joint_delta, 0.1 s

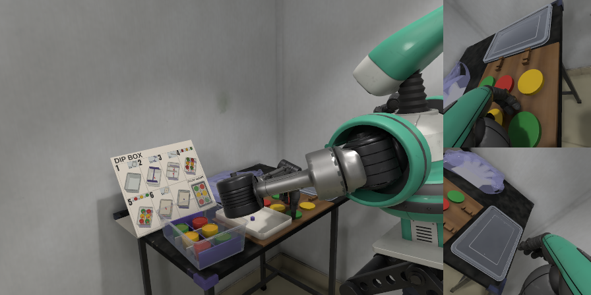R joints -31 57 64 140 74 -85 18, 354 -386 999, 1 0 -100, 100 1 1, 96, tips 15 -12 123, 21 106 124, 4 106 125, -13 107 122, -28 104 102. L joints 77 37 -90 114 51 -52 32, 431 -32 817, 0 0 -100, -60 80 0, 68, tips 14 -5 124, 23 -88 125, 6 -89 125, -10 -41 66, -21 -39 59. Torso joints 224. Base. Camera -221 845 1341, 74 -62 -24, -65 -76 -5

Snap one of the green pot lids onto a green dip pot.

Rt500500500i500500500m500500500r500500500l500500500 L494499497496492506501501t500500500i500500500m500500500r500500499l500500500 B500500500
